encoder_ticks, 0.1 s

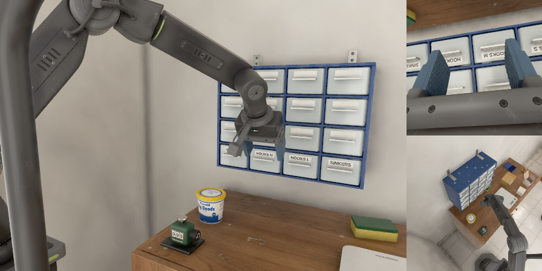R joints 33 33 81 27 40 -50, 491 -303 222, 55 0 -84, 0 100 0, 71. Camera -185 -529 379, 85 50 -17, 51 -86 0
2421,2426,2972,2360,2503,1478,71

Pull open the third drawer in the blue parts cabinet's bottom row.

2461,2525,2875,2459,2488,1369,71
